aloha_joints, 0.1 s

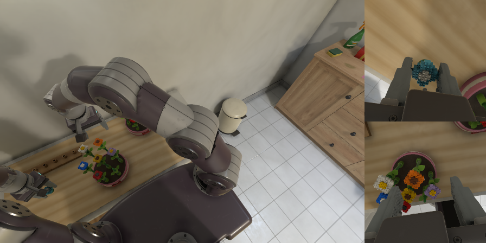R joints -39 32 18 76 -5 50 42, 448 105 304, 10 0 -100, -1 -100 0, 70. L joints 32 32 42 80 -1 24 -2, 396 401 130, 1 1 -100, 49 -87 0, 37. Torso joints 820. Base. Camera 1 -33 881, 45 -27 -85, -51 -86 0
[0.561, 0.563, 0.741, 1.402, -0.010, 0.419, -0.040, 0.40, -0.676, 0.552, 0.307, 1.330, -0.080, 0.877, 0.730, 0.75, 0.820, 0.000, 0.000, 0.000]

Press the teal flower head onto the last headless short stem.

[0.489, 0.392, 0.803, 1.579, 0.001, 0.361, -0.065, 0.29, -0.565, 0.473, 0.356, 1.439, -0.051, 0.819, 0.605, 0.75, 0.819, 0.000, 0.000, 0.000]
